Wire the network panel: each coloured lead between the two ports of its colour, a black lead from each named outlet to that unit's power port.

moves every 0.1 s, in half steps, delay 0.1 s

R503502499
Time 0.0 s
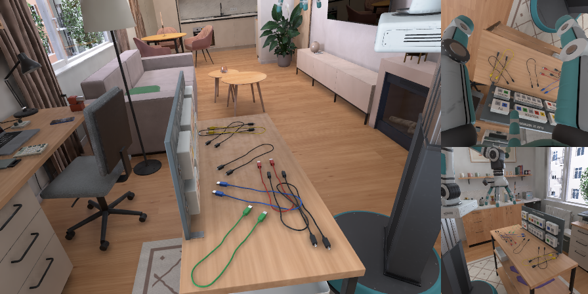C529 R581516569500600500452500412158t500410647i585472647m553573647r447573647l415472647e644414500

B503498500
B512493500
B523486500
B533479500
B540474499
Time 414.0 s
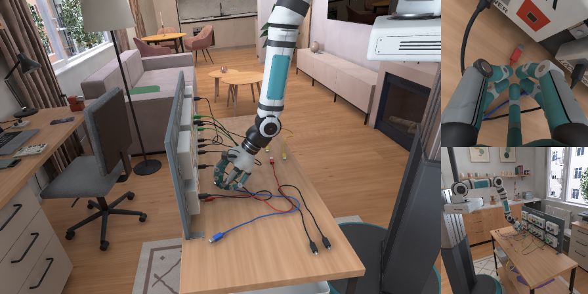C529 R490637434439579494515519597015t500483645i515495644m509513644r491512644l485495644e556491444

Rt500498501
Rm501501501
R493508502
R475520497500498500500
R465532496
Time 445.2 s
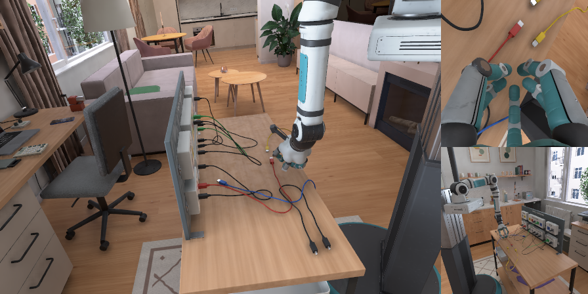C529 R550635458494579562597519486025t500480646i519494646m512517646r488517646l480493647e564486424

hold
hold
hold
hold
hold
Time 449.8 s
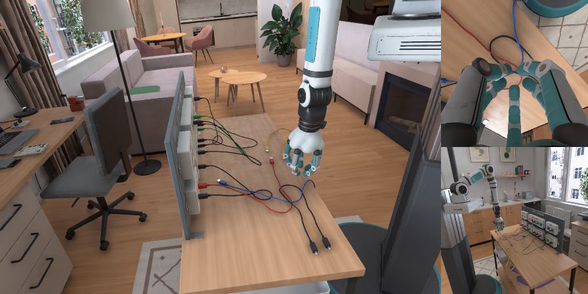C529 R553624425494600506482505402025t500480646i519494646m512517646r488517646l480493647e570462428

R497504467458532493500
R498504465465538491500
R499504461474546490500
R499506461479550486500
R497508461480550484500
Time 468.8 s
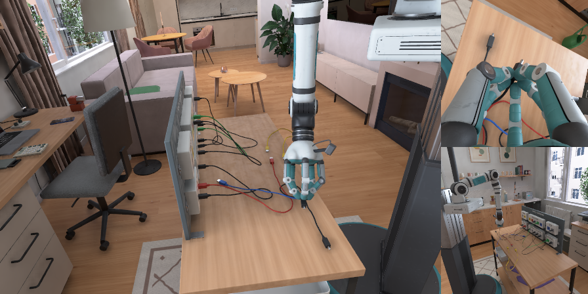C529 R546623397486578440412518544011t500486645i512496644m507510645r493512645l488494646e561474436

R481474570499536502500
R479476569499536502500
R477482568499538502500
R474484565499538502500
R471488562499538502500
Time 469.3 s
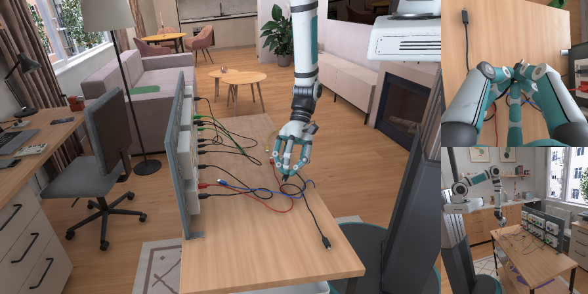C529 R539616417465577447432518572011t500486645i512496644m507510645r493512645l488494646e560467449

R469490561499536502500
R467494560499536502500
R465496560497538501500
R462498558497538501500
R458502557499538502500
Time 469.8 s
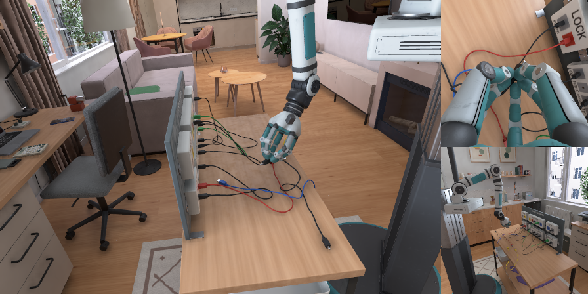C529 R529614434448576461461519590011t500486645i512496644m507510645r493513645l488494645e560466457

R455506554499538502500
R451508552499538502500
R449510552499538502500
R445514552499536502500
R437518551499536502500
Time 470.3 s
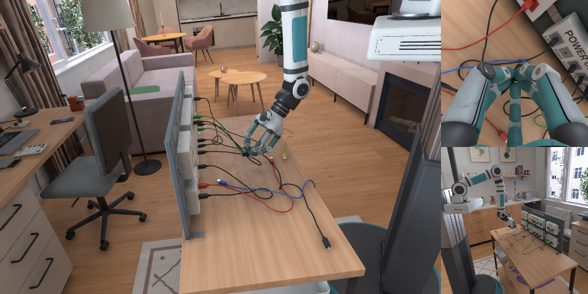C529 R516615448437575479491520598011t500486645i512496644m507510645r493513645l488494645e559468461

R429522549501536503500
R423526547502526501500
R420530545500514500500
R422530540
R431526532
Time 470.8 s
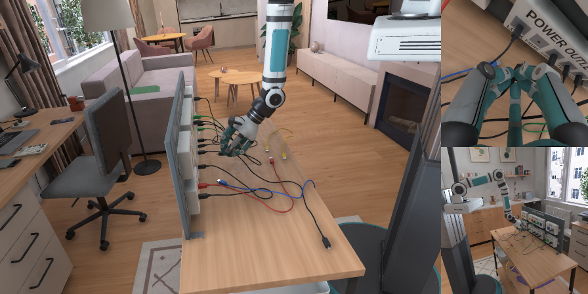C529 R493623463434575496517521596011t500486645i512496644m507510645r493513645l488494645e556476464

R445520523
R460516515
R480508508
R495502502
hold
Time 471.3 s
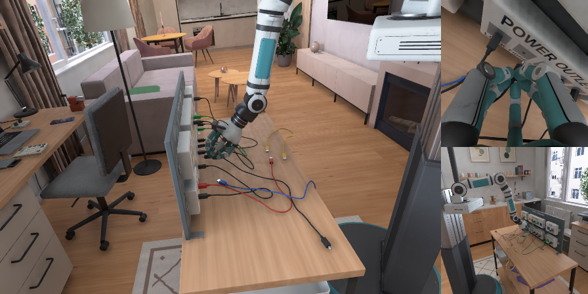C529 R482627467434575496517520596011t500486645i512496644m507510645r493513645l488494645e554484468

hold
hold
hold
hold
hold
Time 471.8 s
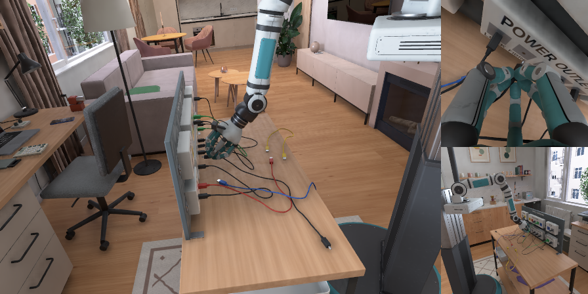C529 R482627467433575496517520596011t500486645i512496644m507510645r493513645l488494645e554484468

hold
hold
hold
hold
hold
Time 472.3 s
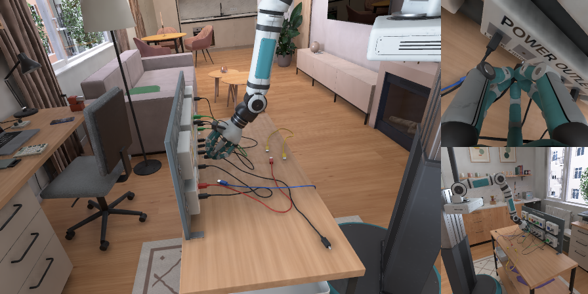C529 R482627467433575496517520596011t500486645i512496644m507510645r493513645l488494645e554484468

hold
hold
hold
hold
hold
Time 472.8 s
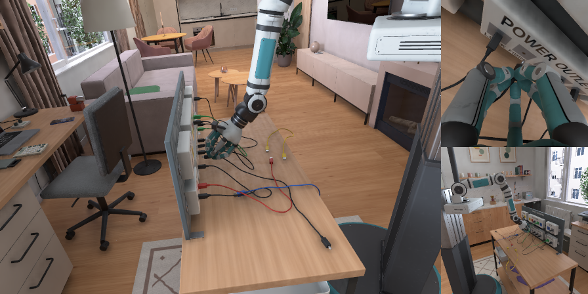C529 R482627467433575496517520596011t500486645i512496644m507510645r493513645l488494645e554484468

hold
hold
hold
hold
hold
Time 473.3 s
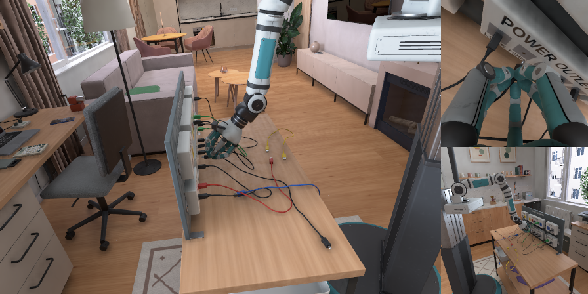C529 R482627467433575496517520596011t500486645i512496644m507510645r493513645l488494645e554484468

hold
hold
hold
hold
hold
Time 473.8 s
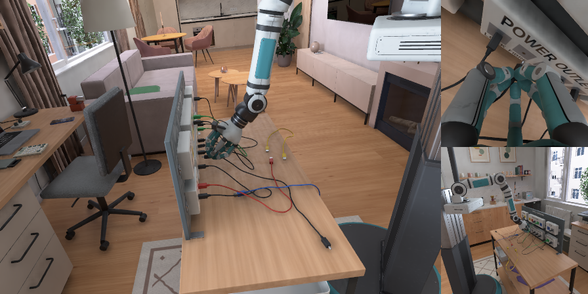C529 R482627467433575496517520596011t500486645i512496644m507510645r493513645l488494645e554484468

hold
hold
hold
hold
hold
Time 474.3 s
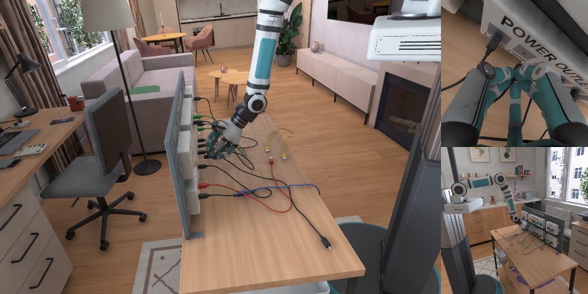C529 R482627467433575496517520596011t500486645i512496644m507510645r493513645l488494645e554484468

hold
hold
hold
hold
hold
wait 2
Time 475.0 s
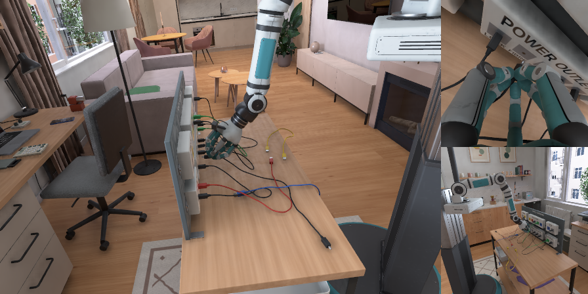C529 R482627467433575496517520596011t500486645i512496644m507510645r493513645l488494645e554484468

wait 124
R497500501499494502500
R494502500501488504500
R493502502501484504500
R494502500499484504500
R496502501
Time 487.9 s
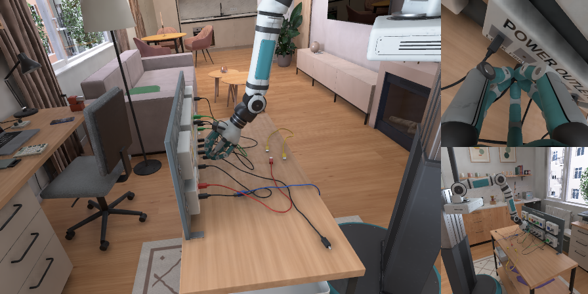C529 R480627467432573491509520597011t500486645i512496644m507510645r493513645l488494645e554485470

R496506501
R496506501
R496506501
R494504500
R494502500
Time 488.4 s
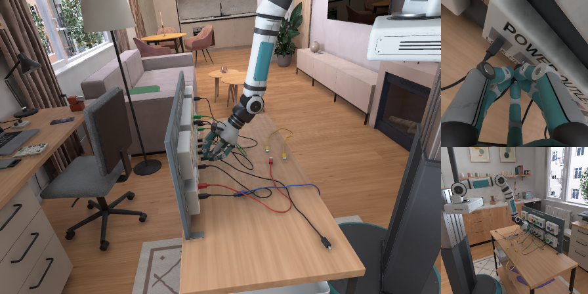C529 R478628467432573488505521598011t500486645i512496644m507510645r493513645l488494645e554488472

R496500501
Rr501497499
hold
hold
hold
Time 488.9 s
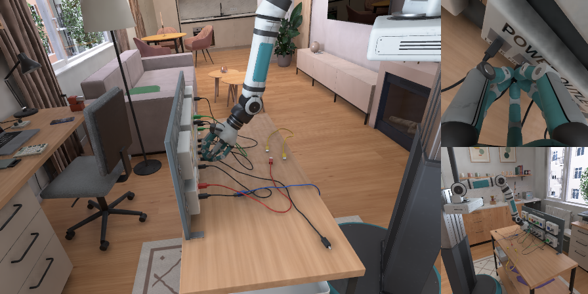C529 R477629467432573488506521598011t500486645i511496644m507510645r492512646l488494645e554488471

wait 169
R502500501
R504500501
R504502501
R502504501
R499504502
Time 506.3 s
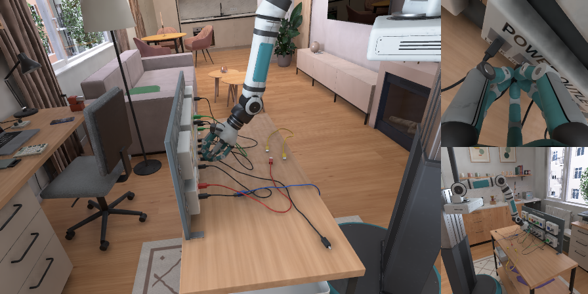C529 R477629467432573488506521598011t500486645i511496644m507510645r492512646l488494645e554488472

R497502501
hold
hold
hold
hold
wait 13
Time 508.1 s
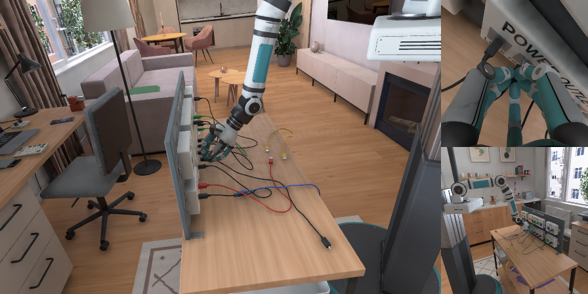C529 R477630467432573488506521598011t500486645i511496644m507510645r492512646l488494645e554489472

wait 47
R500496500
R500494500
R499492502
R499492502
hold
hold
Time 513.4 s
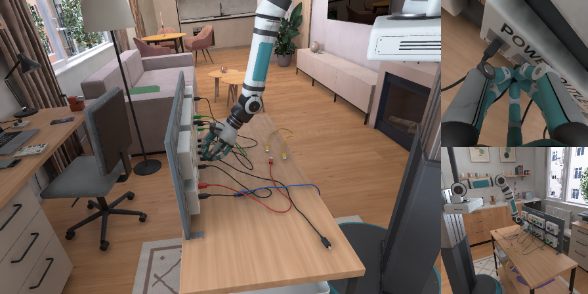C529 R477628467432573488506521598011t500486645i511496644m507510645r492512646l488494645e554488472

hold
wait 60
R500498500498504516500
R502500501495508530500
R502500501496508535500
R500500500495510537500
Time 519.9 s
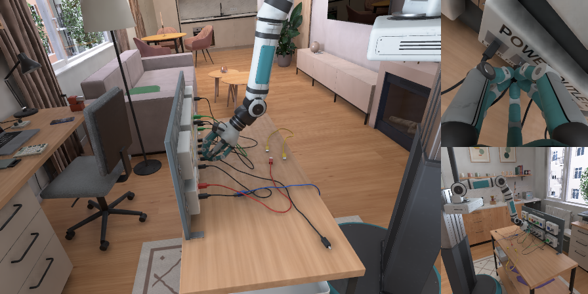C529 R477628467425565489506523597011t500486645i511496644m507510645r492512646l487495646e553490471

R500500500495510537500l504502498
R498500499496510535500
R494498500498506523500
R489496500
R485494501
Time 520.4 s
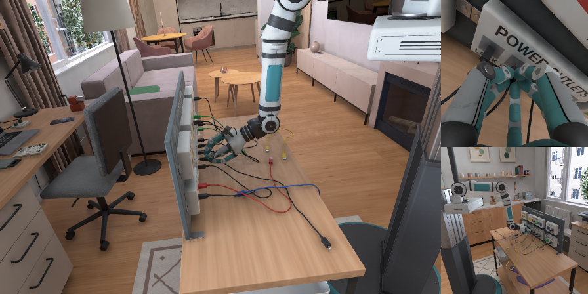C529 R478628467410543494507528596011t500486645i511496644m507510645r492513646l485495646e553502470

R483496500
R481494499
R478494501
R475492499
R472492501
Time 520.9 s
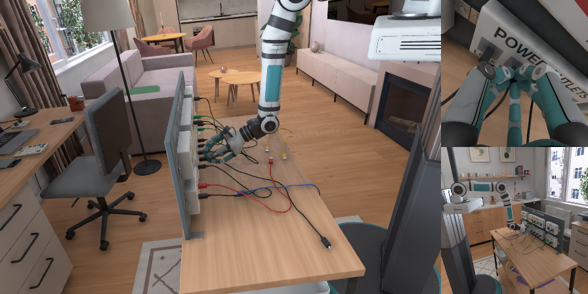C529 R477628467410543494507528596011t500486645i511496644m507510645r492513646l485496646e553502470

hold
hold
hold
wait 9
R485494501
R490496503
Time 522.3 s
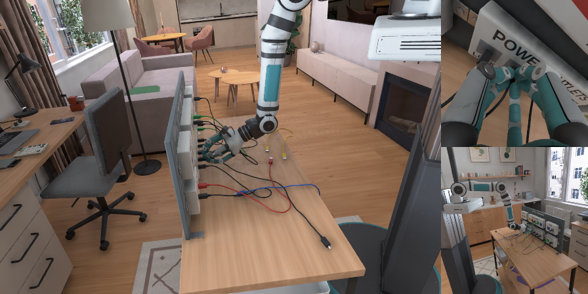C529 R476628467410543494507528596011t500486645i511496644m507510645r492512645l485495646e553502469

R495496502
R499498502
R504498501
R508498503
R509496503t500499500i501500500m501501500r500499499l502501499
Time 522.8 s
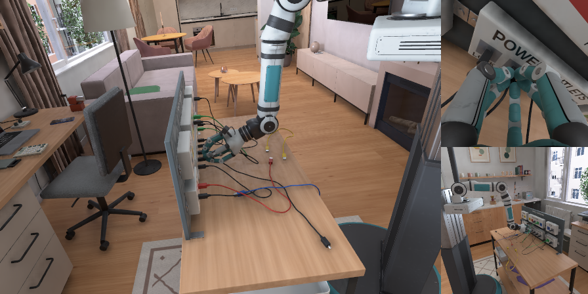C529 R477627467409541494507528596010t500486645i511496644m507510645r492511645l487495646e553502470

R509496503t500496501i505499502m503504502r497503501l496500501
R506494500t500494501i508498502m505506502r496506501l493498501
R506492500m504506502r496505502l493498501
R511486500
R518480502
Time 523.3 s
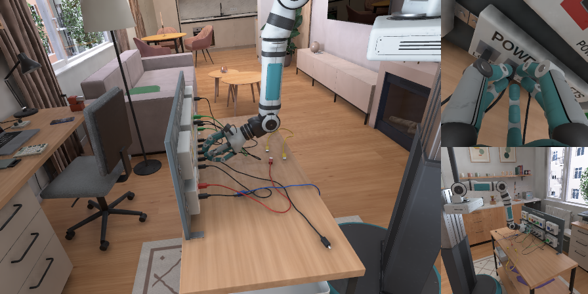C529 R478625467409541494506528596022t500481646i518494646m511515647r489515646l482494646e553501470

R529474502t500499500
R541470504
R554472505
R558476504
R552482504499500502500
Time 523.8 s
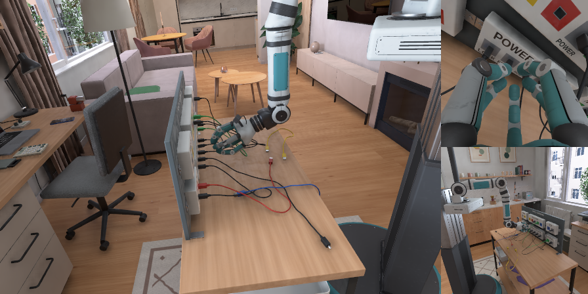C529 R488618468409541494507528596024t500480646i519494646m512517647r488516647l481494646e553492471

R543488505
R525494503
hold
hold
hold
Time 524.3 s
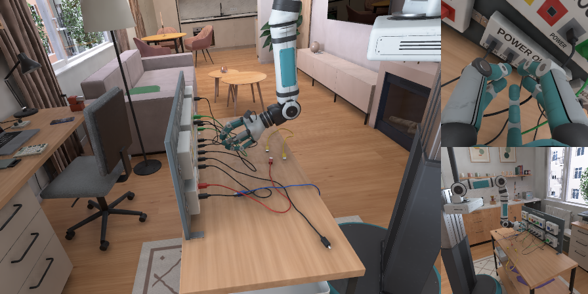C529 R495616468409541494506528596024t500480646i519494646m512517647r488516647l481494646e554489472

R504500501
hold
hold
hold
hold
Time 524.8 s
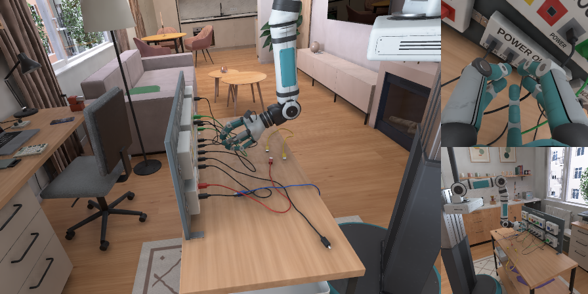C529 R496616468409541494506528596024t500480646i519494646m512517647r488516647l481494646e554489472

hold
hold
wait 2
R526500499
R553500494499500497500
R574500489497504490500
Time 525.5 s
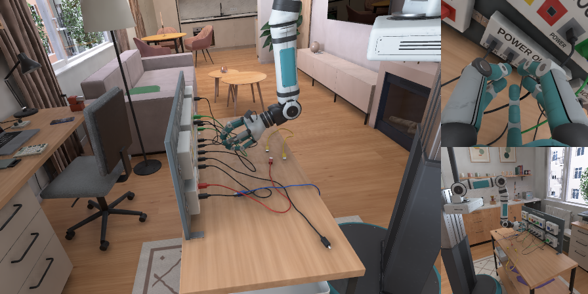C529 R497615468409541494506528596024t500480646i519494646m512517647r488516647l481494646e554489472

R584500486496510482500
R585500482494514475500
R582500479492516469500
R578500477491516467500
R576502479493516468500
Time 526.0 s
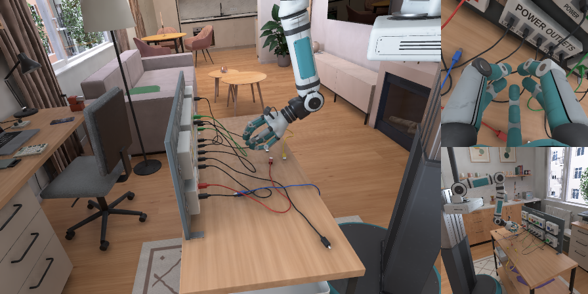C529 R519616464418557500521530593025t500480646i519494646m512517647r488516647l481494646e555481464

R571504479493516468500
R570504477491516467500
R568506476491516467500
R566508477493516466500
R564510476493516466500
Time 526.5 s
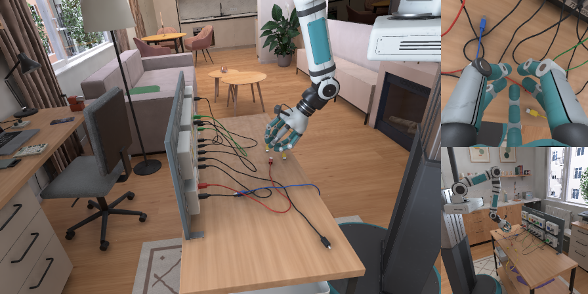C529 R537617458437578505541528587025t500480646i519494646m512517647r488516647l481494646e560468452

R564510476491516467500
R564514476491516467500
R561516478493516468500
R559520477493516468500
R559524477491516467500
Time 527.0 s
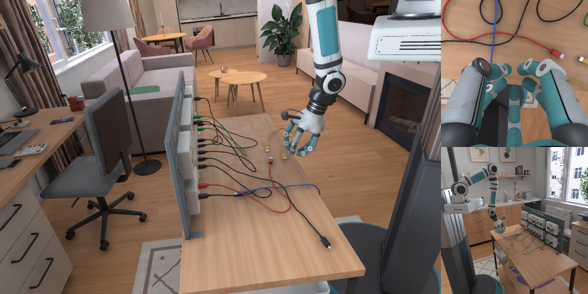C529 R557621451468595506563517576025t500480646i519494646m512517647r488516647l481494646e564462444

R559532479491514467500
R556538480493514468500
R554548479494512475500
R549556482495508483500
R539556486496504492500
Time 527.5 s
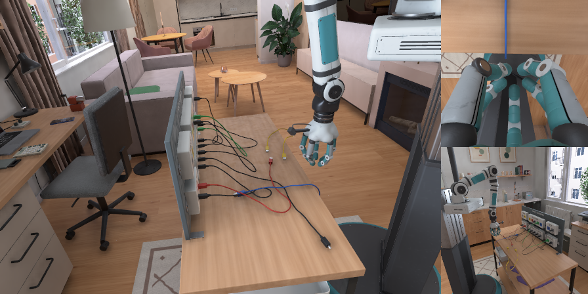C529 R573630444497600502576501565025t500480646i519494646m512517647r488516647l481494646e563468440

R526548492
R511528498
hold
hold
hold
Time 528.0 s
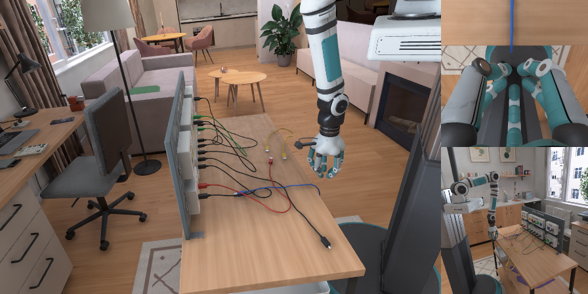C529 R579640442500600500577500564025t500480646i519494646m512517647r488516647l481494646e560478436

R507516498498500512500t500498500i502499500m501501499r499502499l498499500
R510530495497500525500m502502499r498503499l497499500
R510534495497500531500t500498500i502499500m502502500r499502500
R508532496498500533500
R507532498498500533500
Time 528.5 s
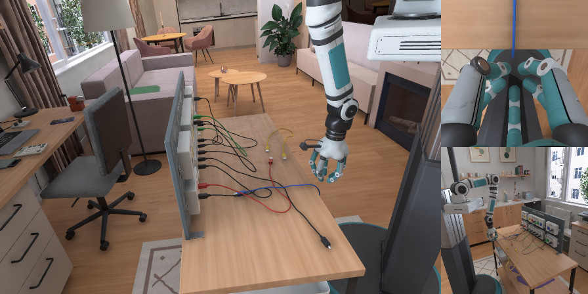C529 R579644441486599499576512564029t500478646i521493646m513518646r487518646l479493646e561486431

R504534499497498531500
R503536499498498523500
R498538499500500513500
R498532499
R497524501499500502500
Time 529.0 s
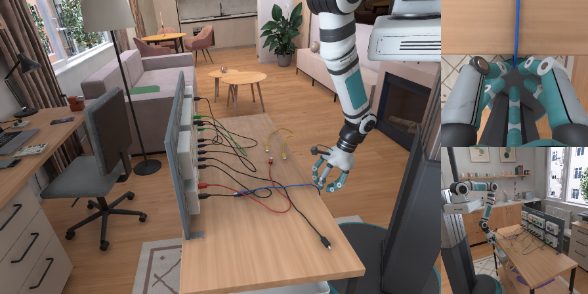C529 R579653440464593498571529564030t500477646i522493646m514519647r487518647l478493646e564504421

hold
R500504500
hold
R502502501
Rt500501500i499501500m499499500r501499500l501500500
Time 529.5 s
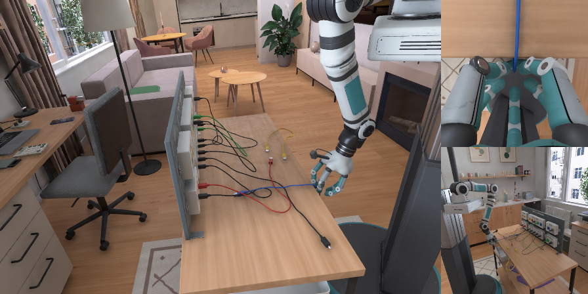C529 R578656440463593497571530564030t500477646i522493646m514519647r487518647l478493646e564507421

R502506501500500506500t500505500i496502500m497496500r503496500l504502500
R500510500498500510500t500508500i492503500m495493500r505493500l508503500
R500510500499500508500t500510500i490503500m493491500r506491500l510503500
R497506501500500506500t500505500i495501500m497495500r503495500l505501500
R496502501t500505500i495501500m497495500r503496500l505502500
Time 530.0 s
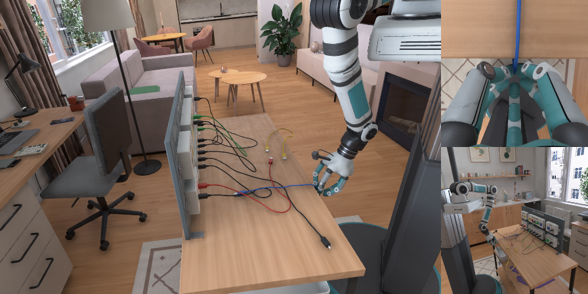C529 R578658440458591497569534564013t500486647i515496647m509512647r492511647l485495647e566511419

R496500501499500502500t500503499i495501498m497496498r503497498l504501499
Rt500507496i489503494m494492494r506492494l509503495
Rt500511493i483504490m490487490r510487490l515505491
Rt500511494i483504490m490487491r509487491l514505491
hold
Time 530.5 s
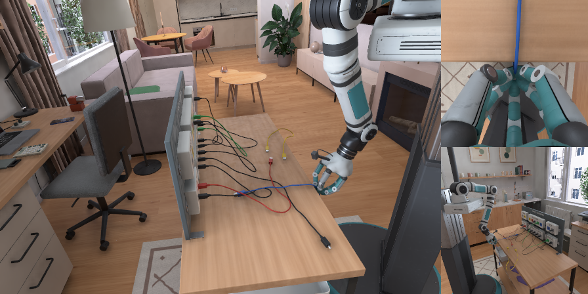C529 R577658440456590497568535564003t500490645i511497646m506507645r494507645l490496645e566511419

Rm492489492
hold
hold
hold
hold
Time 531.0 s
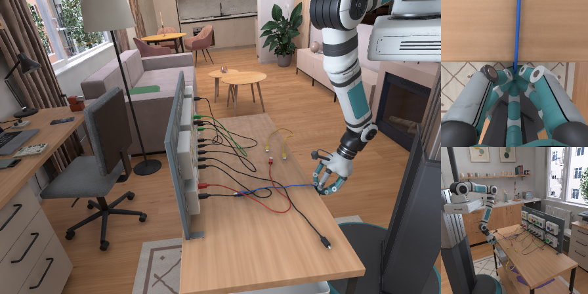C529 R577658440457590497568535564002t500490646i510497646m505507646r494507645l491496645e566511419

hold
R504500501i486504492r508490492
Rt500503497i493502495m496495495r504495495l506502496
R506502502t500493500i504498499m504505500r497505500l495499500
R506504502t500488501i511496500m508511501r493511501l488497501
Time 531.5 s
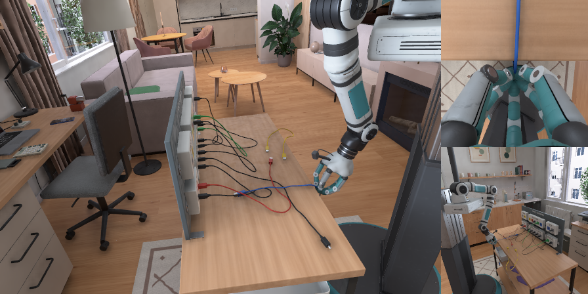C529 R577657440457590497568535564004t500489645i511497646m505507645r494507645l490496645e566511419

R506504500t500488502i511496501r493511502
R506504500t500490501i509497501
R506506500t500497500i504499501
R506508502i501500500
R504514501i499500500
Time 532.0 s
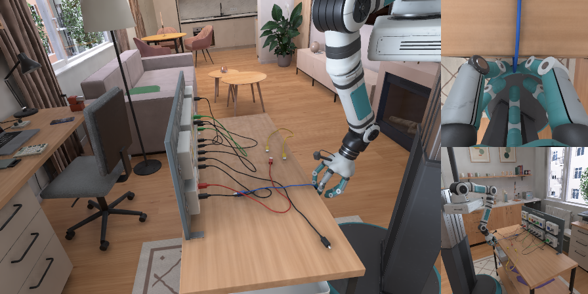C529 R579658440457590497568535564030t500476647i523493647m513518646r487518647l479493646e567513418

R502520501t500501500
R502520501
R502516501m500501500
R502510501
hold
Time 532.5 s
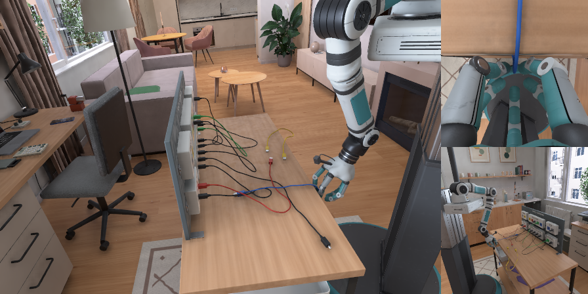C529 R579663440457590497568535564030t500477646i522493647m513518646r486519647l478493646e568516418

R499502502
hold
hold
R500502500
R497504501t500502500i498501500m499499500r501498499l501500500
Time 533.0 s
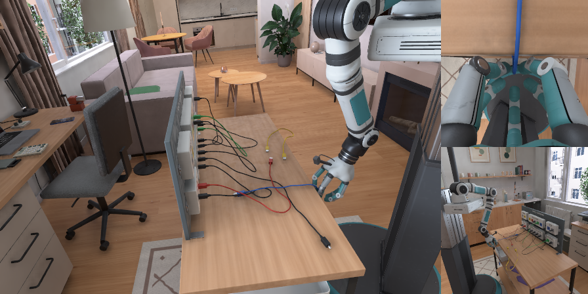C529 R579663440457590497568535564030t500477646i522493647m513519647r486519647l478493646e568517418

R496502501t500502499i497501499m498497499r503496498l502501499
Rt500505498i492503497m495493497r505493496l507502497
R497500501t500502500i498501500m499498500r501498500l502500500
R497500501t500500501i499500500m500499500r500500501
R497500501t500503499i496501498m498497498r502497499l504501499
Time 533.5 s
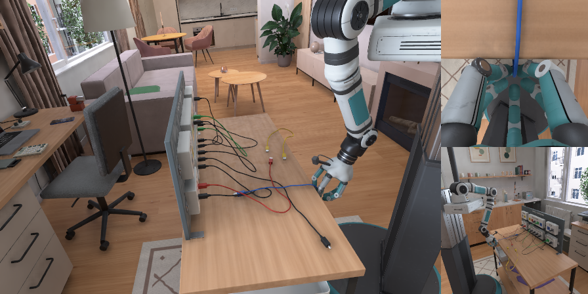C529 R578663440457590497568535564021t500481646i517495645m510515645r489514645l482494645e567516419

Rt500501501i499500501m500499501r500500501l500500501
R498500499t500504500i498501501m499498501r502498501l502501501
R498500499t500503501i499500502r501499502l502501502
R497500501t500504501i496501501m498497501r502497501l503501501
R499500502t500504500i496501500m497497500r503496500l505502500
